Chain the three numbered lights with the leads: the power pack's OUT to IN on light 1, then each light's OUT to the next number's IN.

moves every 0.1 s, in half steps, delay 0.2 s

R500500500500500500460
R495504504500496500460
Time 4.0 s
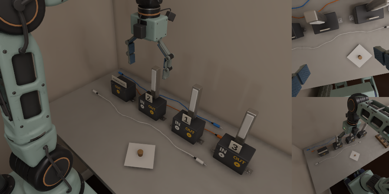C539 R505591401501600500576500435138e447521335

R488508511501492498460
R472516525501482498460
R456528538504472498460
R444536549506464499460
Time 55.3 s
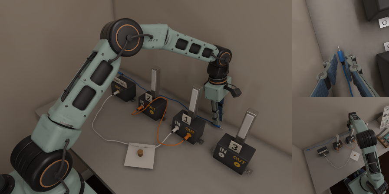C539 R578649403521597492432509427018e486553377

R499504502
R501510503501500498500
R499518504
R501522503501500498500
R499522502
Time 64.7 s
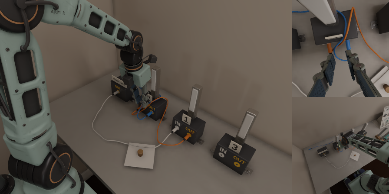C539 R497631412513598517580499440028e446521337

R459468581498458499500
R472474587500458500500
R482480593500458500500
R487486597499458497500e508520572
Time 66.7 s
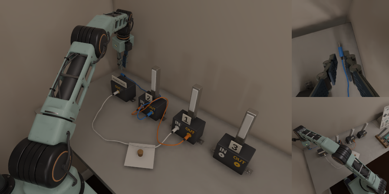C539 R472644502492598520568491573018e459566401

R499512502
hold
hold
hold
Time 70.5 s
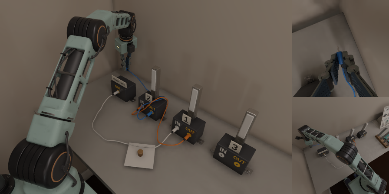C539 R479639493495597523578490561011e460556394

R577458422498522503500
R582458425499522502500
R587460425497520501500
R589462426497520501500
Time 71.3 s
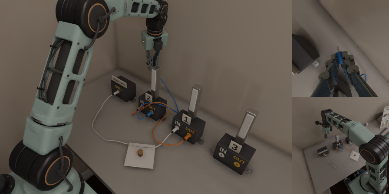C539 R514620459500597522594492533011e466537371

R562472412499528502500
R543480404499532502500
R524488394499534502500
R503498390499534502500
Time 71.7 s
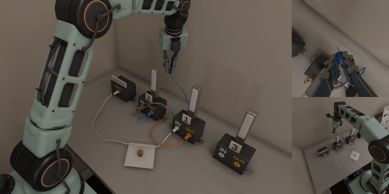C539 R530613441503598522599494514011e468533362

R488508390498532503500
R480516391496530502500
R477522389498528503500
R478526388499528502500
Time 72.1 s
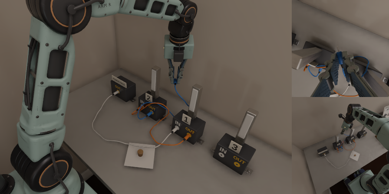C539 R532612417507597521599496489011e461526348

R486532386499526502500
R502536391498526503500
R520542396498526503500
R537546400499524502500
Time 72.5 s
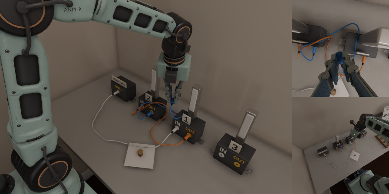C539 R527618392510598520595497468011e451521334

R552548402499524502500
R560550408499524502500
R564550413499524502500
R563550417500522500500
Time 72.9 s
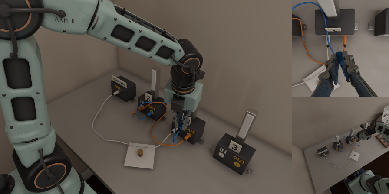C539 R535627370511598518587499451011e452521332

R562552426500520500500
R557552449500518500500
R553548477499514497500
R540538500499508497500e543522526
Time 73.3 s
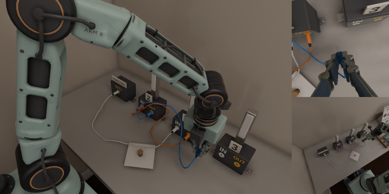C539 R548639352512598516578501437011e465524336

R526524512
R514510512
hold
R499500502
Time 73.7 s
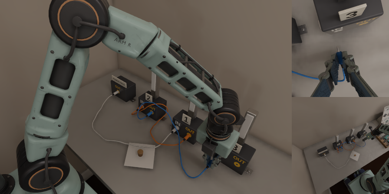C539 R557647350514598515573500432011e475529341

hold
hold
R509500501
R517498504
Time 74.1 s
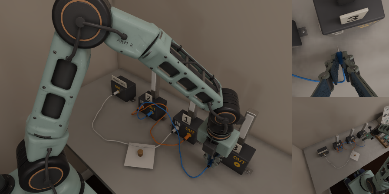C539 R558648351514598515573500432011e475529341

R521498504
R522498507
R516500508
R511500509
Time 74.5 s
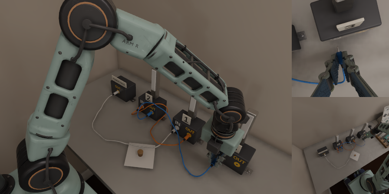C539 R561647351514598515573500432011e477530342

R509498508
R507500507
R507500507
R506500509
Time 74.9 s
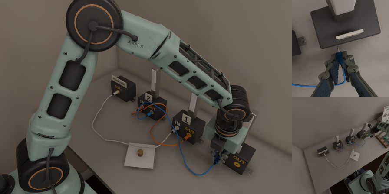C539 R564647353514598515573500432011e479531343

hold
hold
hold
R506500506
R510500511
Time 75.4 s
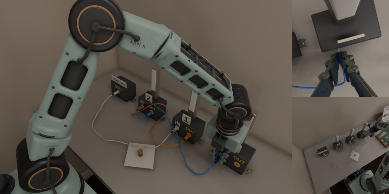C539 R565647354514598515573500432011e480532344

R513500513
R513500513
R513500516
R517500518
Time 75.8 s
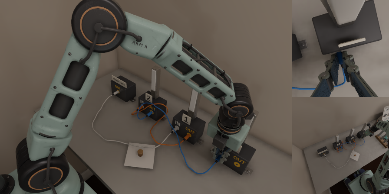C539 R565647355513598515573500432011e481533345

hold
R511500512
hold
hold
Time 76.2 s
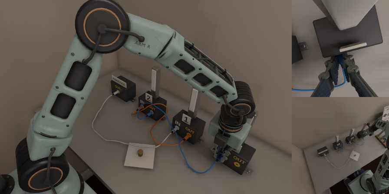C539 R566647356513598514573500432011e482534346

R507500507
R504500505
R500500500
R497500498
R495500497
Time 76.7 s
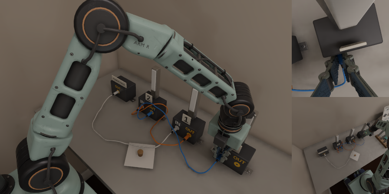C539 R566647356514598515573500432011e482533345

hold
hold
R500500500500500500500
hold
hold
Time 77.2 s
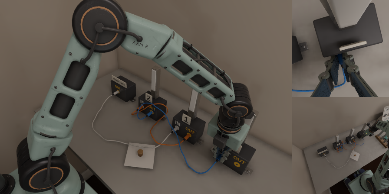C539 R566647356515598515573500432011e481533344

hold
R498500499500500500517
hold
hold
hold
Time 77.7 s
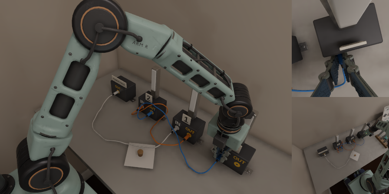C539 R566647356515598515573500432017e481533344

hold
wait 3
R496486495
R492470490
R483446482
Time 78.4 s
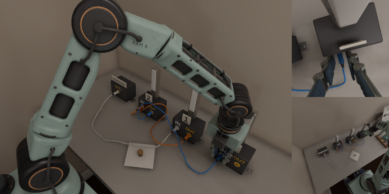C539 R566647356515598515573500432028e481533344

R475426472499500502532
R463414457
R453412448
R450416446
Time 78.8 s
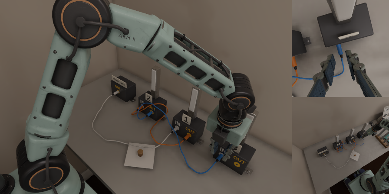C539 R563636352515598515573499432029e474528341

R455422452
R462436459
R470450466
R481468478
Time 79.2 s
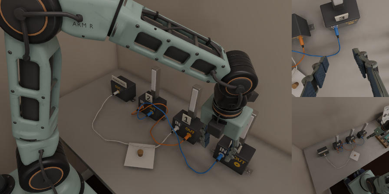C539 R552618341515598515573500432060e458522331

R489480488
R496492495
hold
hold
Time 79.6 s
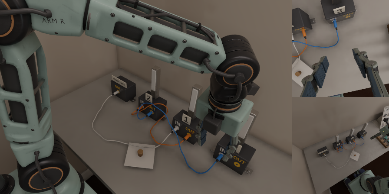C539 R547610336514598515573500432060e452521327

hold
hold
R500500500
hold
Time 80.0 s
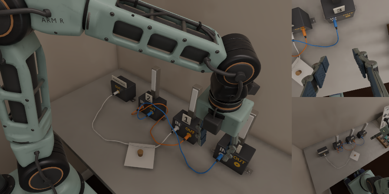C539 R547609335514598515573500432060e452521327

hold
hold
hold
hold
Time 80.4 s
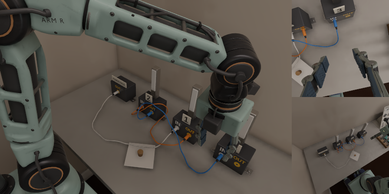C539 R547609335514598515573500432060e452521327

hold
hold
hold
hold
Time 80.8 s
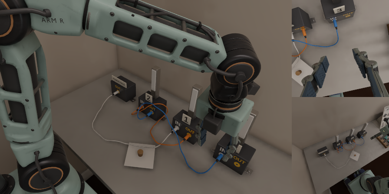C539 R547609335514598515573500432060e452521327

done
